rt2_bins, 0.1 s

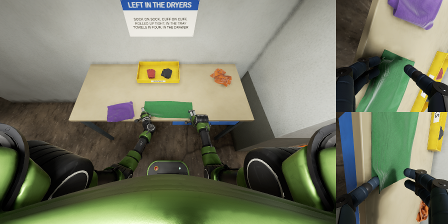R 536 -191 858, 77 15 -62, 61 12 78, 42, tips 0 -30 145, 12 29 146, -12 29 146. L 545 196 864, 60 23 -76, 72 26 65, 42, tips 0 30 145, 12 -28 146, -12 -30 146. Base. Head 0 63. Camera 96 0 1784, 45 0 -89, 0 -100 0

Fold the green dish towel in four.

0 127 128 128 128 128 128 168 128 128 128 128 128 128 128 128 128 127 128 128 128 128 128 170 128 128 128 128 128 128 128 128 128 128 128 128 128 128
